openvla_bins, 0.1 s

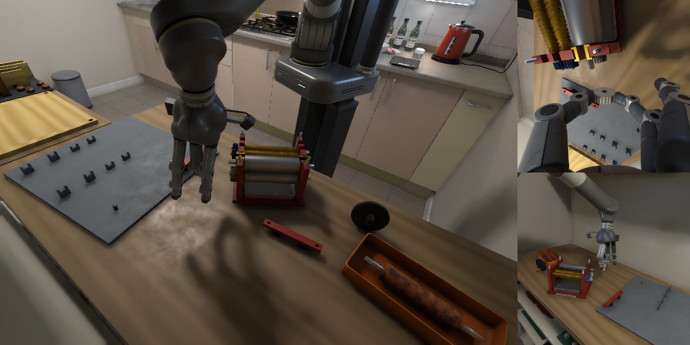R -120 -35 569, -9 55 83, -22 80 -55, 30, tips 0 -27 175, 30 95 176, 0 26 177, -30 105 172. Base. Camera 480, 7 -76 -65

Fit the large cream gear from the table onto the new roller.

133 128 131 140 125 120 25 128 128 128 128 128 128 128 128 128 128 128 128 128 128 128
